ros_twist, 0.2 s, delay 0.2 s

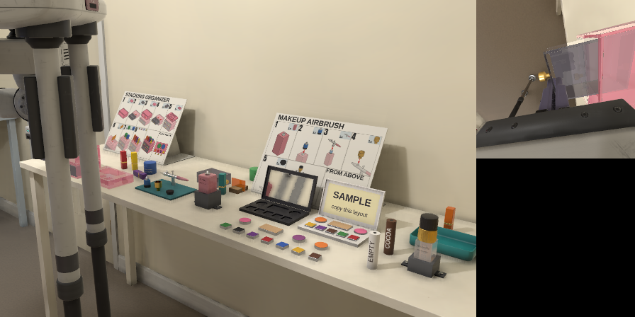R 652 133 889, -1 0 -100, 72 -70 -1, 3. Base. Camera -1147 -452 1364, 96 -8 -27, -8 -100 1

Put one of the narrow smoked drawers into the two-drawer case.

twist: {linear: {x: 0.000, y: 0.000, z: 0.000}, angular: {x: 0.03, y: 0.02, z: 0.00}}
gripper: {position: 0.015}
cmd_vel: {linear: {x: 0.000, y: 0.000}, angular: {z: 0.00}}
